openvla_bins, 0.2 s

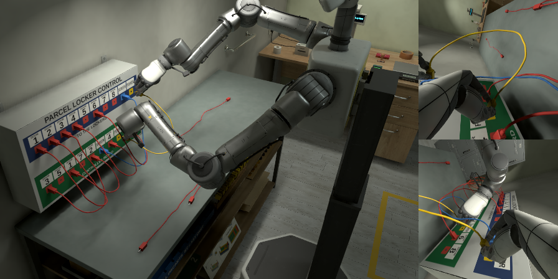R -281 -192 1497, -59 48 65, -47 45 -76, 3, tips 16 37 134, 18 63 135, 7 49 68, -11 46 60. L -336 -10 1509, -58 45 68, -46 51 -73, 2, tips 16 -37 134, 17 -63 136, 7 -49 68, -11 -47 60. Base. Camera 1028, 3 -83 -56

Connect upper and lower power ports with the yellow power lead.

125 128 129 128 128 128 0 127 122 130 127 134 131 128 128 127 128 128 128 126 131 132 128 128 128 0 128 130 128 128 127 128 128 128 128 128 128 128 128 128 128
